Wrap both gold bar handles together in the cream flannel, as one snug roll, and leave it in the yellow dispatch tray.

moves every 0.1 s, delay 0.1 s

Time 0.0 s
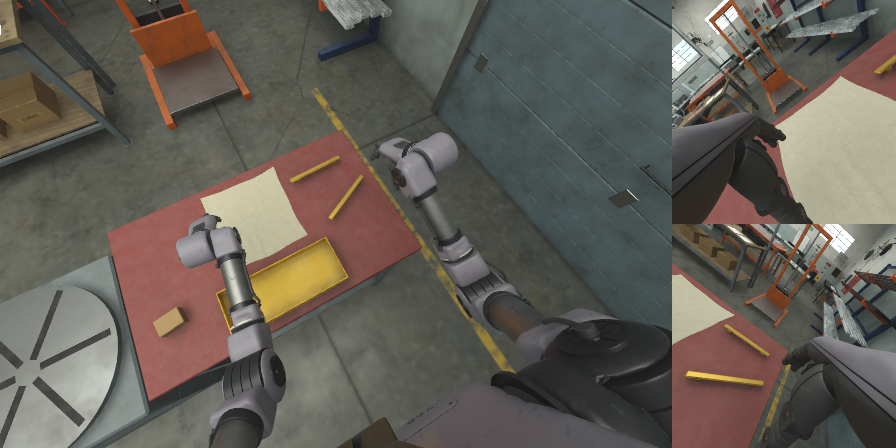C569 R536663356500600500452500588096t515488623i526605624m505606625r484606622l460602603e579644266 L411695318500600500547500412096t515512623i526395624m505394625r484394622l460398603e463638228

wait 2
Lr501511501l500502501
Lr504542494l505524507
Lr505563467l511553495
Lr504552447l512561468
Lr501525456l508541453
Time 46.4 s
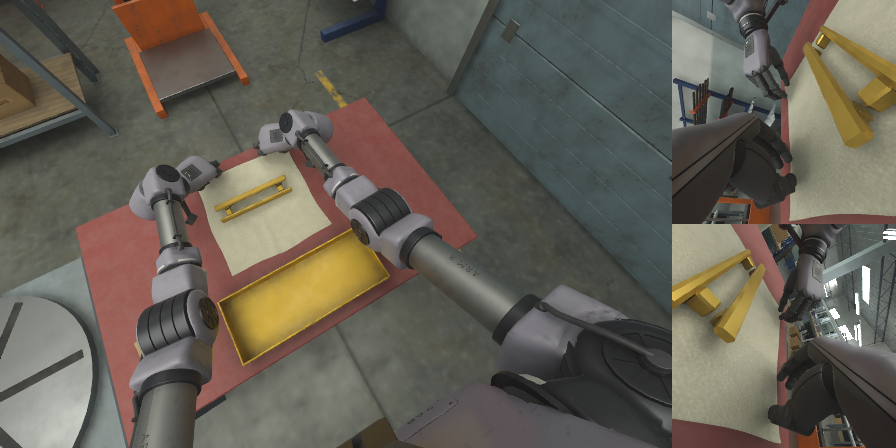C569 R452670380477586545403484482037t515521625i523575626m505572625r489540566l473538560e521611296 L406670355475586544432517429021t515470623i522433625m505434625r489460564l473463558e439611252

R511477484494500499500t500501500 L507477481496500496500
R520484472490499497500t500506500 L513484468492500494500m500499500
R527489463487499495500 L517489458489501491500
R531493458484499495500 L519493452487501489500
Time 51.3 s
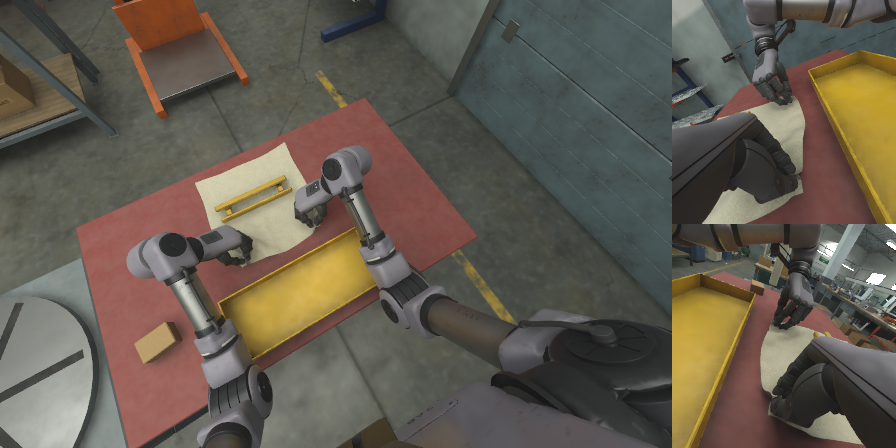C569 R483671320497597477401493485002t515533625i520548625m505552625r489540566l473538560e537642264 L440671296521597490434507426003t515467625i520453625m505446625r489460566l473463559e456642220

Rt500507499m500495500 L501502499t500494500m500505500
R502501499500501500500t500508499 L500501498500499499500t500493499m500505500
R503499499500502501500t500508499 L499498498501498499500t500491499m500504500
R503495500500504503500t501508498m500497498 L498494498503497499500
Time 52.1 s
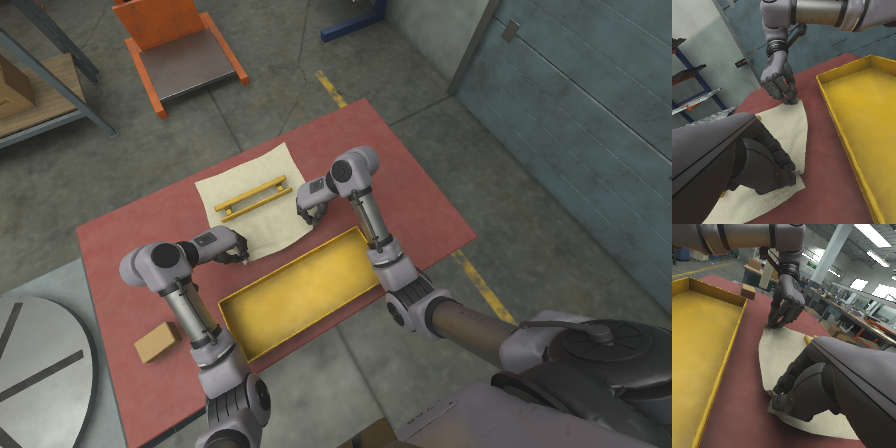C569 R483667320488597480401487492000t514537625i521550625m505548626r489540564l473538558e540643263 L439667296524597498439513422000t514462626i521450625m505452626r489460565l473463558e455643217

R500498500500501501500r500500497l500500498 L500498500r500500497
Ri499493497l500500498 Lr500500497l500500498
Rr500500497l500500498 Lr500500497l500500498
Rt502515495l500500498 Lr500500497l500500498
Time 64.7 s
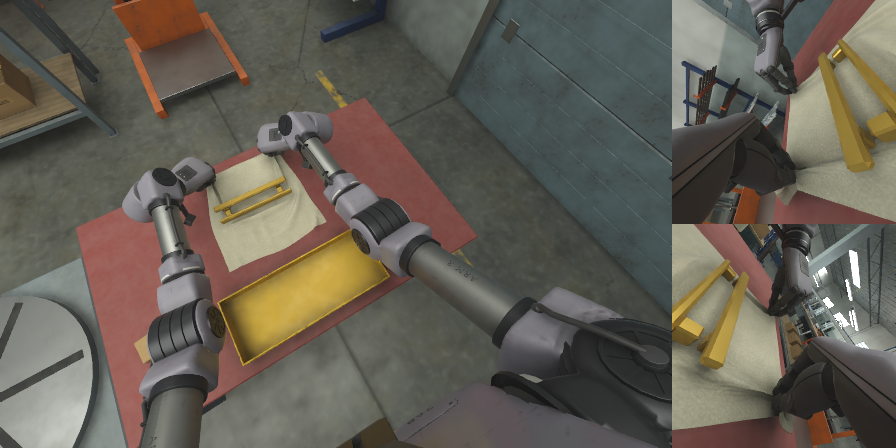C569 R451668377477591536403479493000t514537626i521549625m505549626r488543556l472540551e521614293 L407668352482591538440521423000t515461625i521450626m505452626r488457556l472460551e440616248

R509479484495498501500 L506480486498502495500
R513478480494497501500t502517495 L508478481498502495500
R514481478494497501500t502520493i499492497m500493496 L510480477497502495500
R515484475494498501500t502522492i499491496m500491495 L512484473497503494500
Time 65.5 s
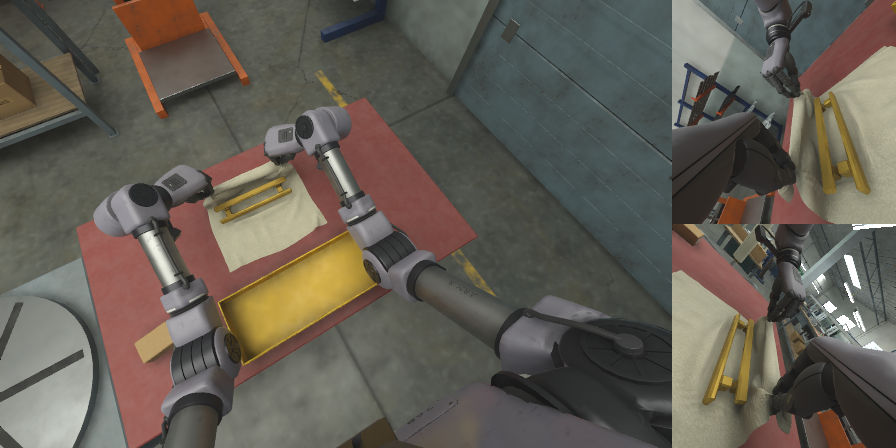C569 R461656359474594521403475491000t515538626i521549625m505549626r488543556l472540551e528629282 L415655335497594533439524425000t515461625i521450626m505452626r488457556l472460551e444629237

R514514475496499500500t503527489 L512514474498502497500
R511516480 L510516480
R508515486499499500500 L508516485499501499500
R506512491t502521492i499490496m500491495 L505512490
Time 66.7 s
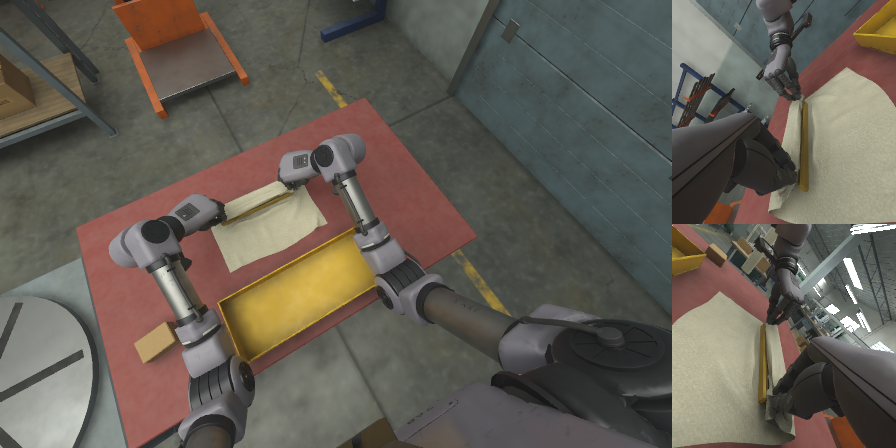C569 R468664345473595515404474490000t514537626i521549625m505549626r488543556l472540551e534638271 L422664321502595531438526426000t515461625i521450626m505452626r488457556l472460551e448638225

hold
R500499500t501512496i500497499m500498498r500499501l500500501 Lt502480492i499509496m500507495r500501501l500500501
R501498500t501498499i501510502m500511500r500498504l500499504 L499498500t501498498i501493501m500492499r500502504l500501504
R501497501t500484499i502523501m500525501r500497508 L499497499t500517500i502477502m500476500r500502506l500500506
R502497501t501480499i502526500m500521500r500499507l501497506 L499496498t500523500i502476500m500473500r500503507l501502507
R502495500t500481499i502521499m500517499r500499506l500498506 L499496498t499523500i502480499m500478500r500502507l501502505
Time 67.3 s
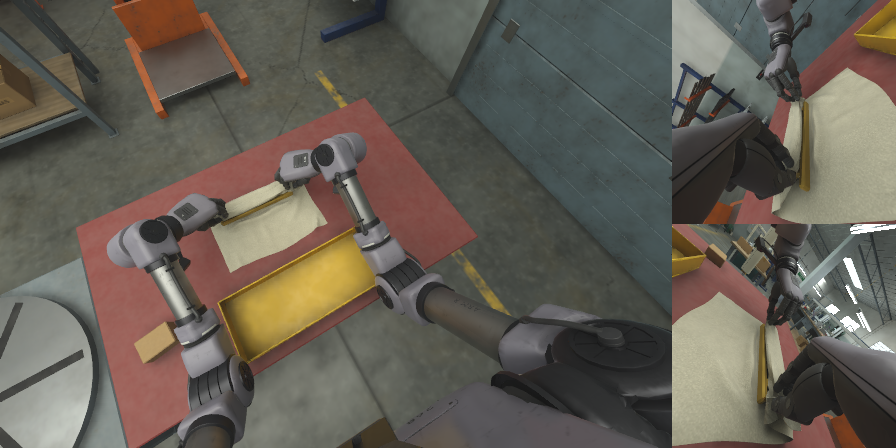C569 R469663346473595515404474490017t515530625i522561628m505564626r489541561l473539554e535638271 L422663321502595531438526426014t515467625i522437627m505438626r488459560l472460555e448638225

R503494500t500491500i501511499m500509499r500499504l500499504 L498495498t500511499m500490499r500501505
R504493500t500497500m500505500l500500502 L497493498
R504492501r500500501 L496491497l500500501
R507487502 L494487495
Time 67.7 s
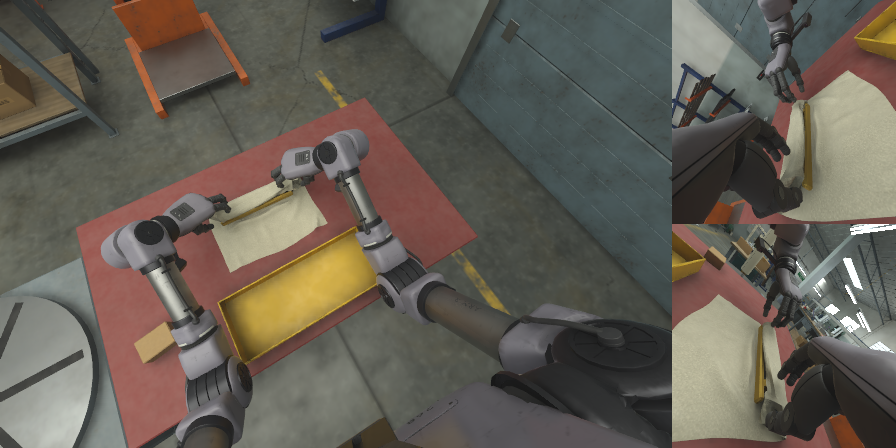C569 R470661346473595515404474490045t515517625i523577626m505577625r489540566l473537559e535638272 L421661320502595531438526426045t515483624i523423626m505423625r489460566l473463559e447638225

R509483502499500500500 L493483493499500499500
R512485497496499498500 L497485489497500498500
R515491491494499496500 L501490484494502497500
R517498483491498494500 L507499477490503496500
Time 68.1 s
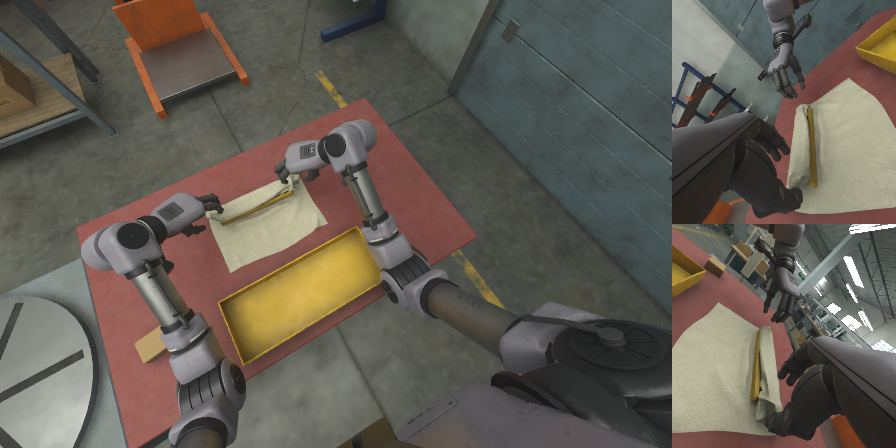C569 R475655345474596511404476490045t515517625i523577626m505577626r489540566l473537559e537638274 L419655316504596528438525425046t515483624i523423626m505423625r489460566l473463560e444638224

R519504477488497493500 L512504473487504495500
R520507474487496492500 L515507471485504493500
R519508473487497491500 L515508471485504493500
R518508473486497491500 L514508472485504494500
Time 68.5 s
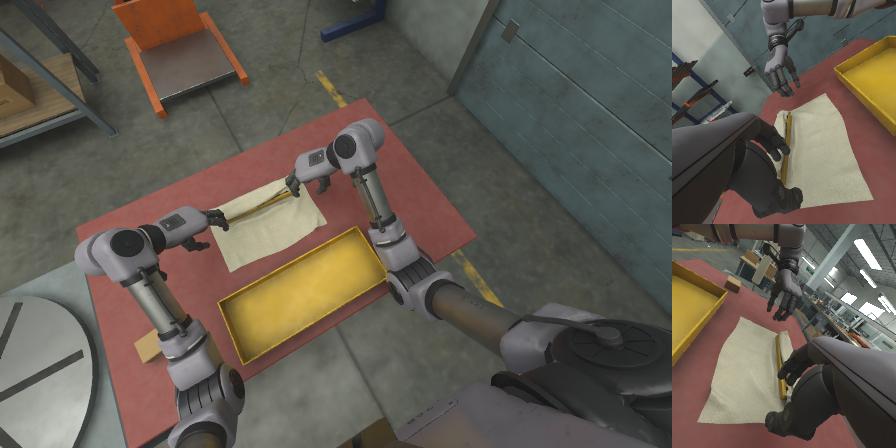C569 R483656335484599495402484489045t515517625i523577626m505577626r489540566l473537559e541639273 L424656304513599509436516425046t515483624i523423626m505423625r489460566l473463560e444639222

R517508475487497492500 L514508474486504494500
R513506482490497494500 L511506481490503495500
R508504488494498496500 L507504487493502497500
R504502495497499498500 L502502493
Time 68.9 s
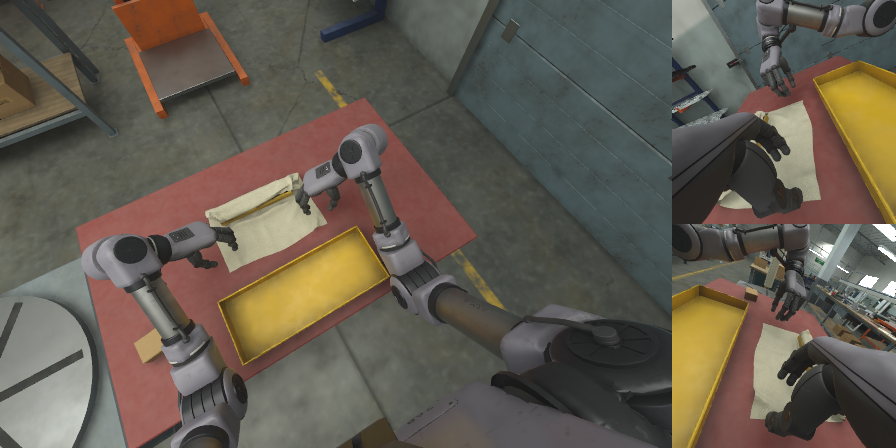C569 R489659325495598478401492487045t515517625i523577626m505577626r489540566l473537559e543641271 L430659293520598492433508426046t515483624i523423626m505423625r489460566l473463560e445640219

L501500498
R500500500
hold
hold
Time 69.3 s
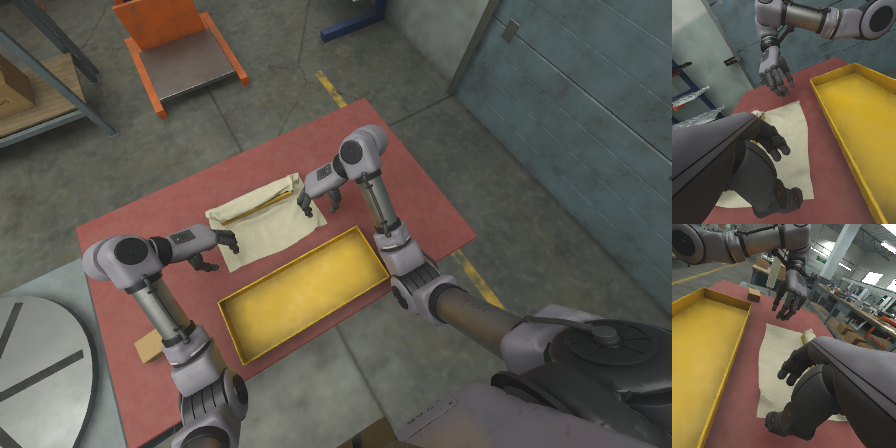C569 R490659324496597477401493487045t515517625i523577626m505577626r489540566l473537559e543641271 L430659292520597490433507426046t515483624i523423626m505423625r489460566l473463560e445640219

hold
R497504499 L503505502
R494509498 L505509503
R490514496 L509514504499500499500
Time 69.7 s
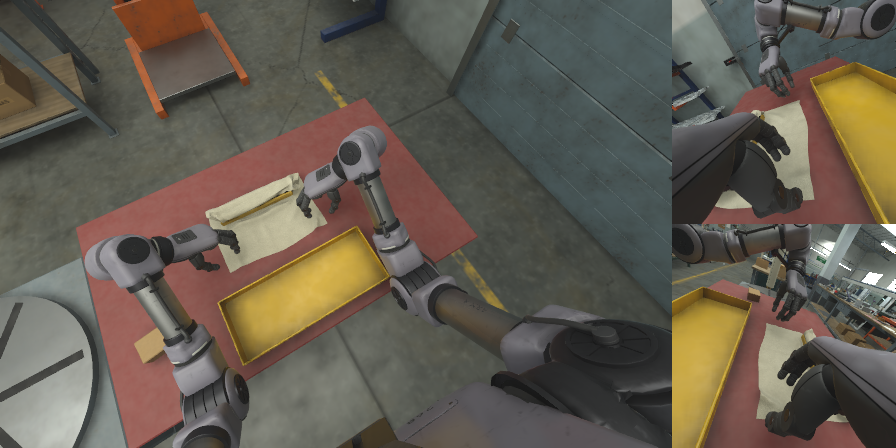C569 R489660324496597477401493487045t515517625i523577626m505577626r489540566l473537559e543641271 L431661293520597490433507426046t515483624i523423626m505423625r489460566l473463560e446640219

R487518494500500499500 L511518505
R487518495 L510519505
R490516496 L508517504
R495513498 L504513503
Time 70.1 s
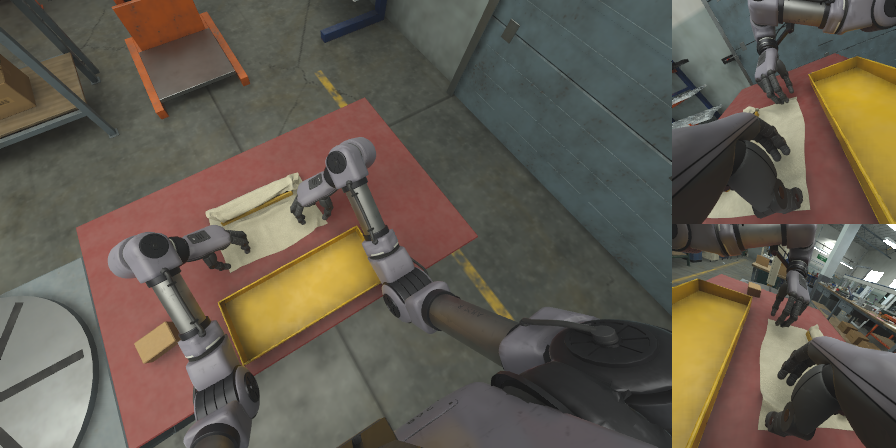C569 R484668322497597476401494487045t515517625i523577626m505577626r489540566l473537559e538641267 L435668294521597489433507426046t515483624i523423626m505423625r489460566l473463560e450641220

R498510499 L502510501
R499507500 L500507501
R499505500 L500505500
hold
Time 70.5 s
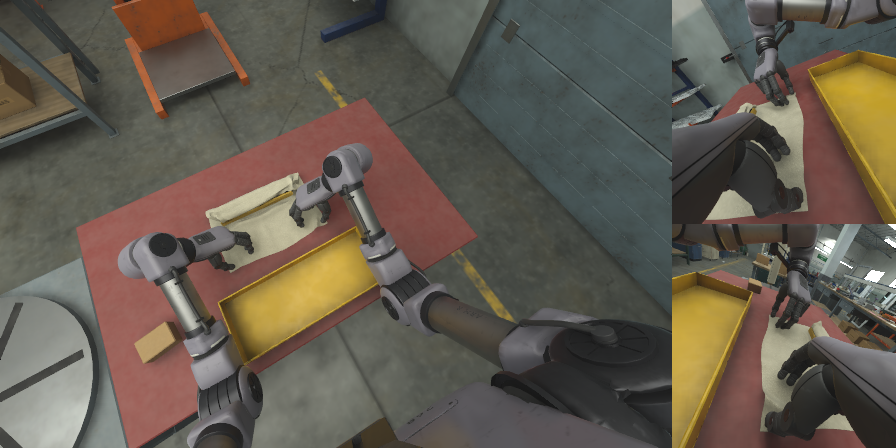C569 R483671321497597477401494487045t515517625i523577626m505577626r489540566l473537559e538641266 L436671295521597489433506426046t516483624i523423626m505423625r489460566l473463560e452641220

Lt498500501
Rt498501500
Lt497500501
Rt498503500i500497500m500498500 Lt498499500i500502500m500501500
Rt499505500i499493500m500494500 L501503499t498495500i499505500m500504501
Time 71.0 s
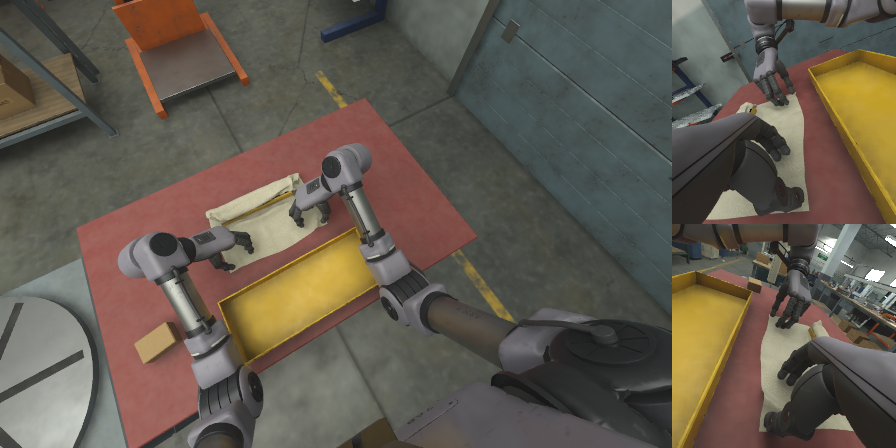C569 R483671321498597477401494487046t516516625i523577626m505577626r489540566l473537559e537641266 L436671295521597489433506426046t517483625i523423626m505423625r489460566l473463560e452641220

R499502499 L502503500
R498502498t499505500i499493500m500494500 L503502501i499506500m500505500
R498502498t499505500i499493500m500494500 Lt499495500i499506500m500506500
R499502499t499505500i499493500m500494500 L503503501t499495500i499506500m500506500
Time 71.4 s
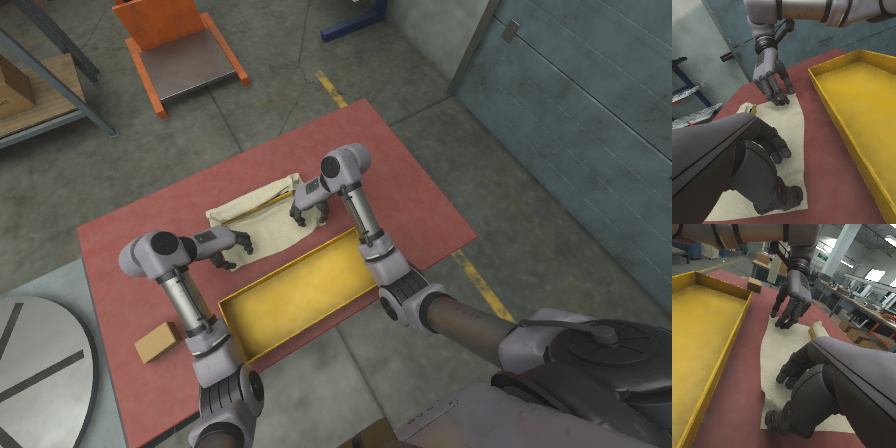C569 R483671321498597477401494487036t516518625i522569626m505570626r489540566l473537559e537641266 L436671296521597489433506426038t516481625i523429626m505428626r489460566l473463560e452641221

R498502499t499505500i499493500m500494500 Lt499494500i499506500m500505500
R498502499t499506500i499492500m500494500 L503503501i499506500m500506500
R498502499t499506499i499492499m500494499 Lt499493500i499506500m500506500
R499502499t499507499i499492499m500494499 L503503501t499493500i499506500m500506500
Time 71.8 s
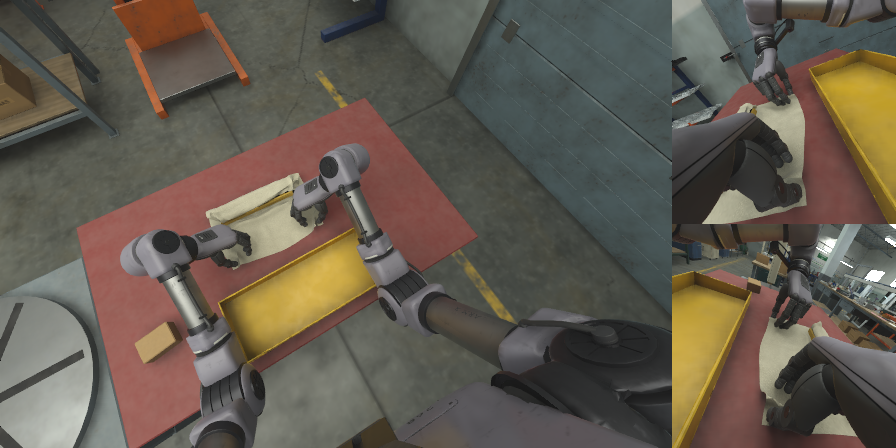C569 R482671321497597477401494487023t516523625i522560626m505563626r489540566l473537559e536641266 L437671296521597489433506426028t516478625i522437626m505435626r489460566l473463560e453641221

R499502498t500506500i499493500m500495500 L503503501t499493499i499506499m500506499
R499501498t500505500i499495500m500496500 L503503501t499492499i499507499m500506499
R498501499t500504500i499494499m500496500 L503503501t499493500i499506500m500505500
Rt500505500i500494498m500495500 Lt499495500m500505500
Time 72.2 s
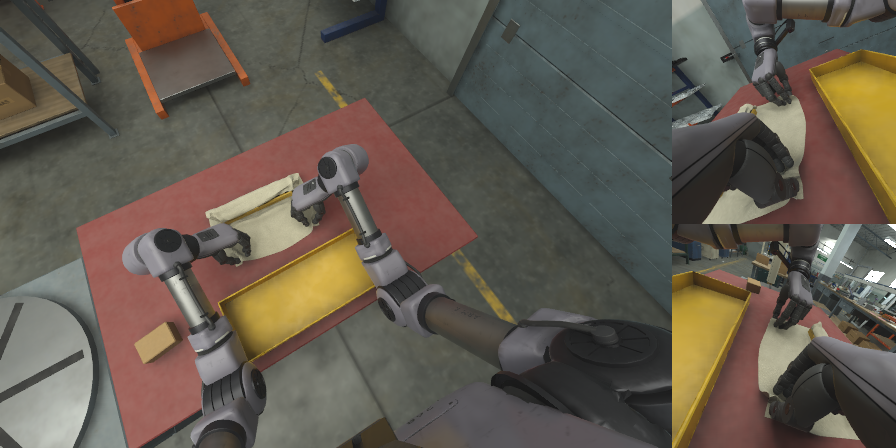C569 R481671321497597477401494487010t515529624i521552626m505557625r489540566l473537559e535641265 L437671297521597489433506426013t515471624i521444625m505442625r489460566l473463560e454641222

R499501499t500505500 L502502500t500495500i500505500m500504500
R499501499t500505500m500496500 L502502500t500494500i499506499m500505500
R499502499t500506500m500496500 L502502500t500494500i499506499
Rt500506500m500496501 Lt500494500m500504501
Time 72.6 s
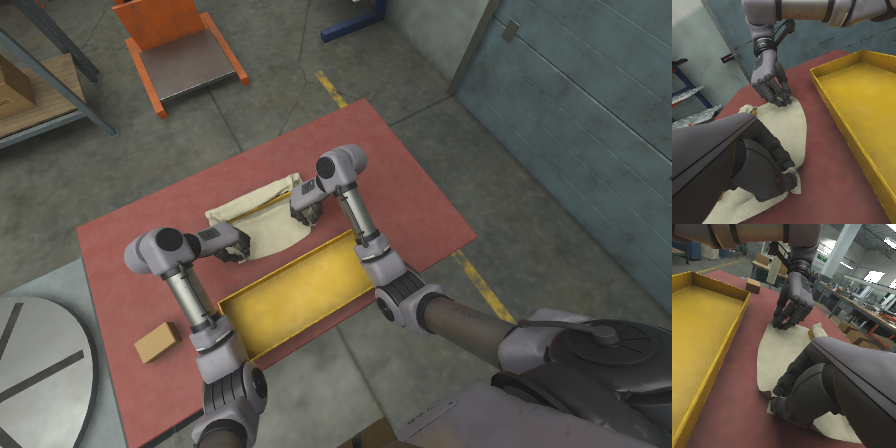C569 R480671321497597477401494487001t515534625i520548625m505552625r489540566l473537559e535640265 L438671298521597489433507426002t515465625i521449626m505447625r489460566l473463560e454641222

R501501499t500507500m500496501 Lt500493499m500504500
R501500500500501500500t500508499m500496500 L499501500500499500500t500492499m500505500
R501498502500502501500t500508498m500497499 L498498501501498499500t501491498i500504499m500502499
R500494506501503503500t501517494i499492497m500493496r500500498l500501498 L495494503503496499500t502483494i499508497m500505497r500499498l500500498
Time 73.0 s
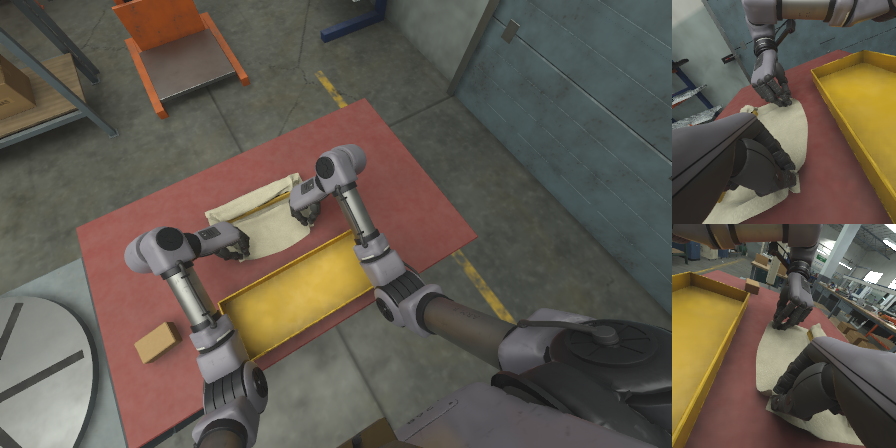C569 R480671321496597477401493487000t515536626i521550625m505549626r489540566l473537559e534640265 L438671298521597490433507426000t514464626i521450625m505450625r489460566l473463560e454640222

R499490509501504505500t502524491i499488495m500489494r500500497l500500497 L493490505504495499500t503476491i499513495m500509495r500500497
R498488510501505505500t501517494i499491497m500493496 L493488507505496499500t502483494i499510496m500506497l500500497
R498489509501505504500t501514495i499492497m500494497r500500497l500500498 L493489507505496498500t502486496i499509497m500505498r500500497
R498491507501504504500r500500497l500500498 L495491505504496498500r500500497l500500498
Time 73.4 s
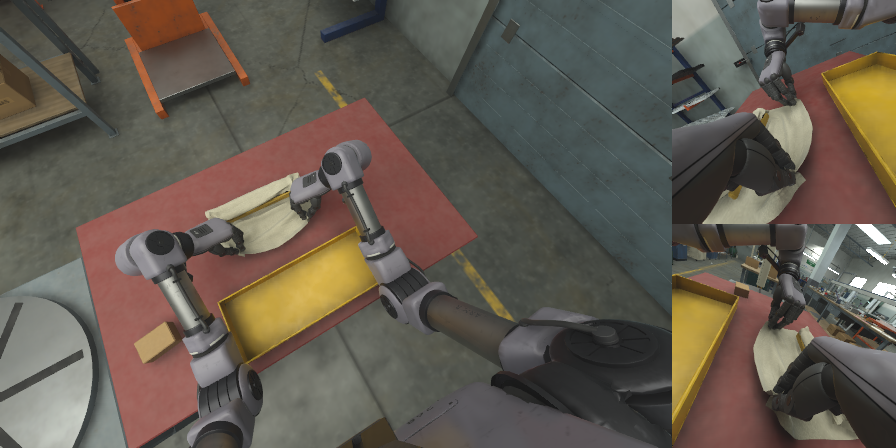C569 R479667325489597479401487494000t514536625i521550626m505549626r489540563l473537557e537641267 L436667301523597497438513423000t514462625i521449626m505450625r489460564l473462557e452641221

R499494504501502503500l500500498 L496494503l500500498
Rr500500497l500500498 L499498502501499500500r500500497l500500498
Rl500501498 Ll500500498
R500500501r500501497l500501498 Lr500499497l500499498
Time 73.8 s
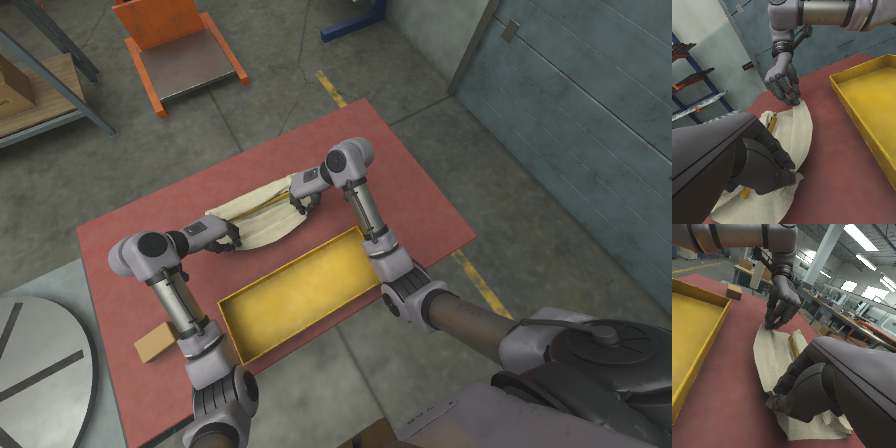C569 R478665327485597481401484496000t514536625i521550625m505549626r489540560l473538554e538641267 L434665302525597501441516421000t514462625i521449626m505450626r489460560l473462555e450641221

Rr500501497l500501498 L500500499r500499497l500499498
Rl500501498 Ll500499498
Rr500501498 Lr500499498l500499498
Rl500501499 Lr500499499
Rr500502499l500501499 L499500501r500498499l500499499
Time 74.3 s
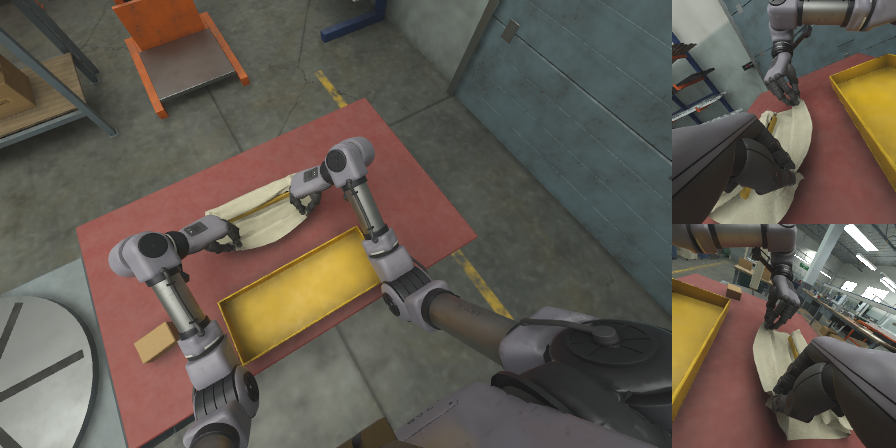C569 R478664327485597481401484496000t514536625i521550625m505549626r488542556l472539551e538641268 L434665302525597501441516421000t514462625i521449626m505450626r488459556l473461552e450641220

R498497504500502502500 L497497504502498499500l500499499
R496493509501504504500 L494493509504496499500
R493488518502506506500 L488488517506494498500
R490485525503508508500 L484484524508492497500
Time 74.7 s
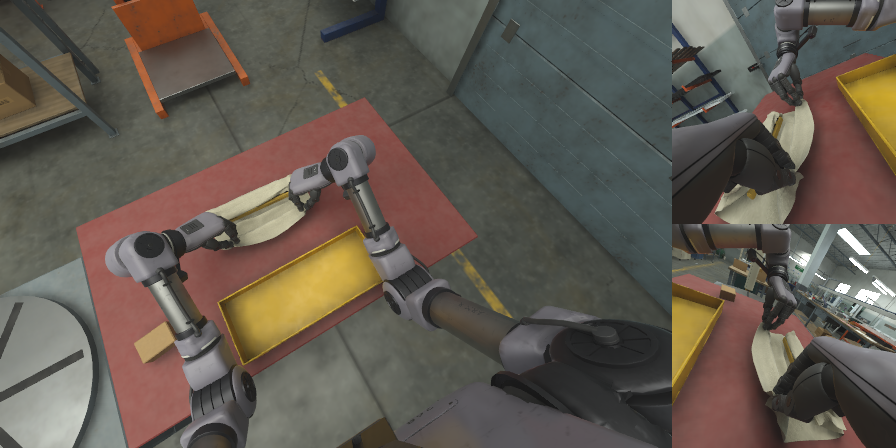C569 R477663329481596482402480500000t514536625i521550625m505549626r488543555l472540551e539641269 L433663305526597505444519420000t514462625i521449626m505450626r488457556l472460551e449641220

R486483531503509509500 L481482530509491497500
R484485532502508508500 L480484532508492498500t502485495m500505497
R483490533502506506500t502517495i499492497m500493496 L480490533506494499500t502483494i499511496m500506496
R482494534502504504500t502519494i499491497m500492496 L480495535505496499500t503481493i499512496m500507496
